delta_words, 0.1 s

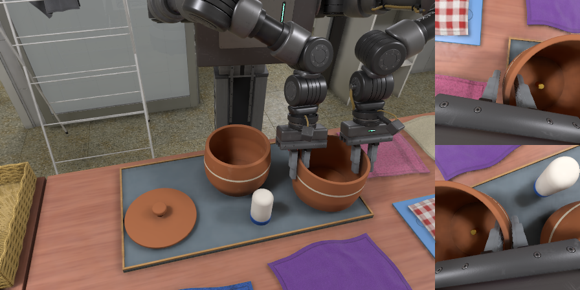R 197 602 557, 1 93 -36, -99 -3 -11, 16. L 363 602 577, 7 94 -35, -99 3 -11, 27. Base. Camera 1572, 0 67 74, 100 0 0

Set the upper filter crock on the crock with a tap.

R right 0 close 15 L right 0 tipaway 0 close 27 B500500500
